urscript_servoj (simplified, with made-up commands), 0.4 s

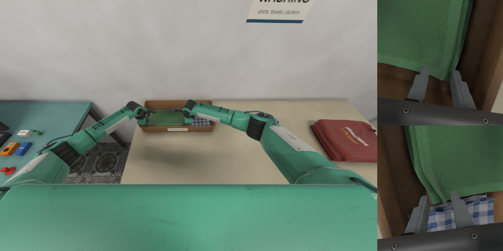R joints 59 9 -87 64 53 -61 -34, 678 18 853, 25 12 -96, 96 6 26, 32. L joints 42 39 -60 77 52 -64 -58, 668 290 850, 25 -9 -96, -97 1 -25, 32. Torso joints 803. Base. Head 0 55. Camera 129 2 1583, 57 0 -82, 0 -100 0
right: servoj([1.0343, 0.1644, -1.5229, 1.1091, 0.9330, -1.0631, -0.5890])
right: rq_move(181)
left: servoj([0.7412, 0.6725, -1.0410, 1.3492, 0.9138, -1.1235, -1.0148])
left: rq_move(181)
set_torso([0.803])
set_base([0.000, 0.000, 0.0000])
set_head([0.0013, 0.9579])

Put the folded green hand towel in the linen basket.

right: servoj([1.0760, 0.1110, -1.5082, 1.0512, 1.0287, -1.2318, -0.6014])
left: servoj([0.8024, 0.6482, -1.0612, 1.3408, 0.9400, -1.3027, -0.9729])
set_base([0.000, 0.000, 0.0001])
